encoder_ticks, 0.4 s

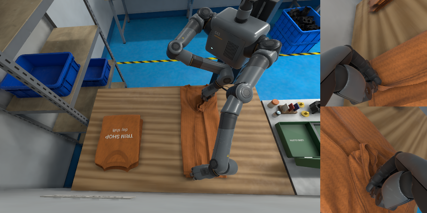R joints 82 13 -96 121 61 -102 160, 315 110 48, -13 8 -99, 83 -53 -15, 0, tips 16 51 118, 24 54 123, 6 59 125, -13 51 121. L joints 83 20 135 29 -70 -57 -79, 722 384 26, 4 -2 -100, -88 47 -4, 0, tips 15 -48 120, 24 -55 125, 6 -56 124, -13 -50 121. Torso joints 594. Base. Camera 873 350 957, -26 -41 -87, -76 64 -8
2986,2195,958,3427,2743,886,3869,0,16,51,118,24,54,123,6,59,125,-13,51,121,2988,2280,3584,2374,1247,1398,1153,0,15,-48,120,24,-55,125,6,-56,124,-13,-50,121,594,0,0,2048

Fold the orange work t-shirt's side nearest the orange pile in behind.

2981,2144,947,3370,2746,868,3902,0,22,75,103,22,35,113,6,44,118,-13,51,121,2968,2255,3491,2367,1300,1383,1190,0,22,-76,102,22,-32,113,6,-44,118,-13,-50,121,595,0,0,2048
